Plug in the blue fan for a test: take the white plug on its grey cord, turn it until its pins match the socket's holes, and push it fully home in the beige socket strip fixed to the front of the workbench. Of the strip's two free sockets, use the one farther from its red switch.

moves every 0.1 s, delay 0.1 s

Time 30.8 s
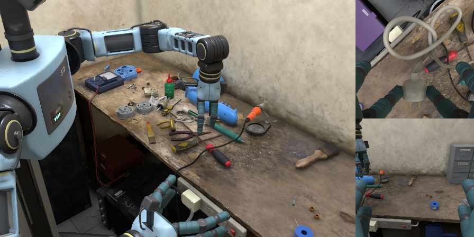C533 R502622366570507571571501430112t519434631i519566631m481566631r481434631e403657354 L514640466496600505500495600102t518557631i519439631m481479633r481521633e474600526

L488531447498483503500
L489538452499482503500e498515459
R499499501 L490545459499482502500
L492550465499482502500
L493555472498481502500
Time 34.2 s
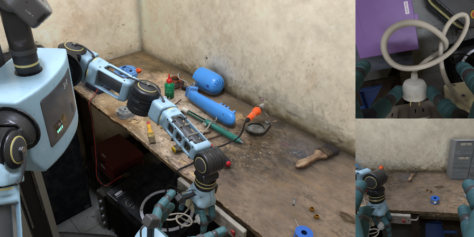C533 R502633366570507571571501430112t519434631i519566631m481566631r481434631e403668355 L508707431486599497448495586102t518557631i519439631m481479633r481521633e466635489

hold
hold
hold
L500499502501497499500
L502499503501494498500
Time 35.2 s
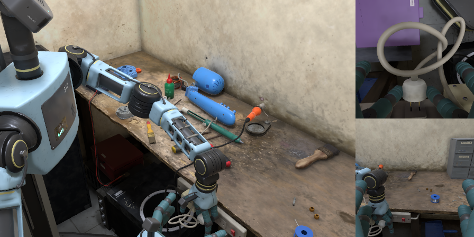C533 R502635366570507571571501430112t519434631i519566631m481566631r481434631e403669354 L510708432490599498438495578102t518557631i519439631m481479633r481521633e467637490

L507499508500498499500
L507499508
L507499508
L506499507
L505499506
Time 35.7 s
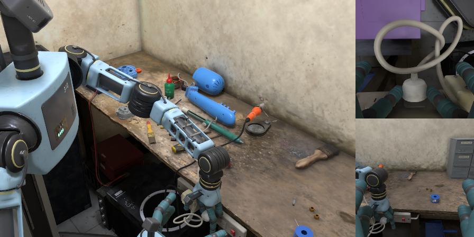C533 R502635366570507571571501430112t519434631i519566631m481566631r481434631e403669354 L514708435491600498436495577102t518557631i519439631m481479633r481521633e467636490

L504499505
L504499505
L505499506
L506499507
L507499508
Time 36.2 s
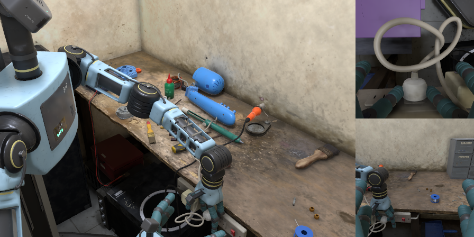C533 R501634366570507571571501430112t519434631i519566631m481566631r481434631e403669354 L515708436490599498437495577102t518557631i519439631m481479633r481521633e467636489

R500499502 L508499509
L508499509
hold
R501500503 L508499510
hold
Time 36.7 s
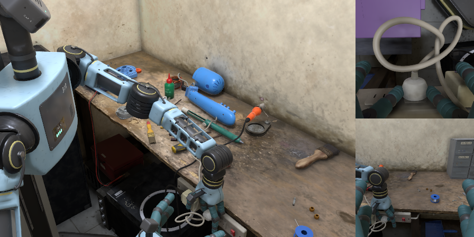C533 R501634366570507571571501430112t519434631i519566631m481566631r481434631e403669354 L515708436489599497437495577102t518557631i519439631m481479633r481521633e466636488

L507499508
R500499502
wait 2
L506499507
L504499506
L502499504
L500499502
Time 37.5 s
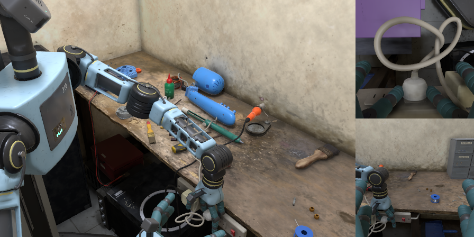C533 R501634366570507571571501430112t519434631i519566631m481566631r481434631e403669354 L515708436489599498436495577102t518557631i519439631m481479633r481521633e466636489

R500499502 L498499501
L497499500
L497499500
R499499501 L497499500
R498499500 L497499499
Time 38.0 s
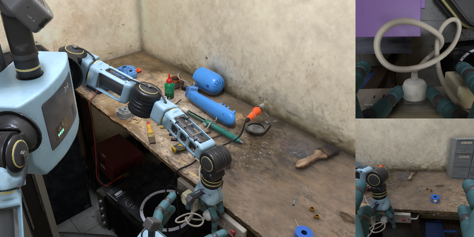C533 R502634366570507571571501430112t519434631i519566631m481566631r481434631e403669354 L515709436491600498436495577102t518557631i519439631m481479633r481521633e467636490

hold
hold
R499499501 L497499500500499500500
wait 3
Lm500531485r500468484
Lm500488499r500511499
Lm500483499r500516499
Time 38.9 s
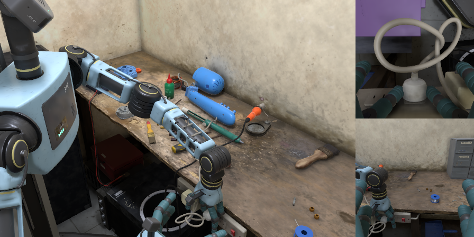C533 R502634366570507571571501430112t519434631i519566631m481566631r481434631e403669354 L515709436491600499436495577102t518557631i519439631m481479633r481521633e467636490

Lm500482499r500517499
Lm500488500r500511500
R500500502 L499499502m500500499r500500499
Lm500506500r500494499
R499499502 Lr500489499
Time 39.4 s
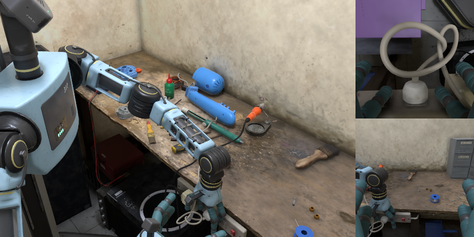C533 R502634366570507571571501430112t519434631i519566631m481566631r481434631e403669354 L514708435491600499436495577102t518557631i519439631m481462632r481534632e467636490

Lr500493499
Lm500502499r500499499
Lr500503500
hold
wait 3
L498499502
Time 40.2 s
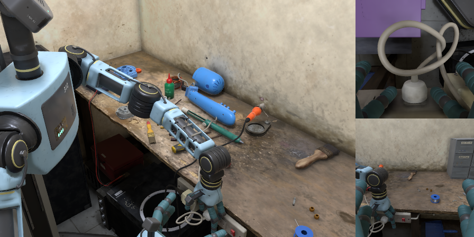C533 R502634366570507571571501430112t519434631i519566631m481566631r481434631e403669354 L514708435491600499436495576102t518557631i519439631m481469631r481529631e467636490

hold
hold
hold
L499492501
L499484501
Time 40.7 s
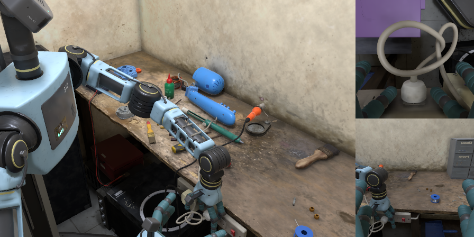C533 R502634366570507571571501430112t519434631i519566631m481566631r481434631e403669354 L514708436491600499436495576102t518557631i519439631m481469631r481529631e467637490

L499474502
L497468502
L495462502500500498500
L494458502500500497500e510481520
L492457502500500496500
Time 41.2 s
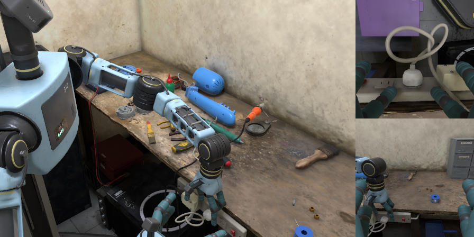C533 R502634366570507571571501430112t519434631i519566631m481566631r481434631e403669354 L513696436492600499436496576102t518557631i519439631m481469631r481529631e470633495

L491457502501500496500
L491459502501500496500
L492462501501500496500
L494467502
L494474501500500498500
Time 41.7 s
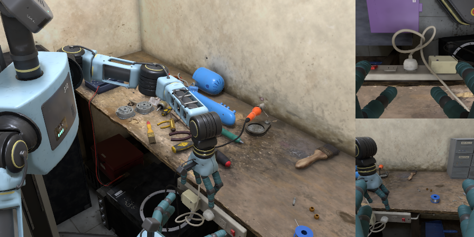C533 R502634366570507571571501430112t519434631i519566631m481566631r481434631e403670354 L511679436499600500435500576102t518557631i519439631m481469631r481529631e473625503

L496483501
hold
hold
hold
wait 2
L501497515t500494500i500505500m500506500r500493500
